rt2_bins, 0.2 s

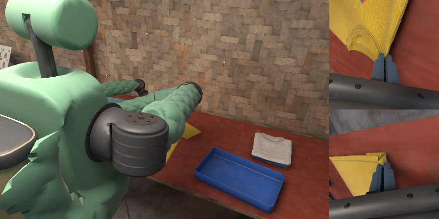R 512 192 808, 3 -50 -87, -6 87 -50, 3. L 947 221 808, 4 -50 -87, -6 86 -50, 4. Base. Camera -312 -506 1644, 78 40 -49, 45 -89 0

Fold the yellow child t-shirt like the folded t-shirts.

0 128 129 127 128 128 128 255 128 129 127 128 128 128 252 128 128 128
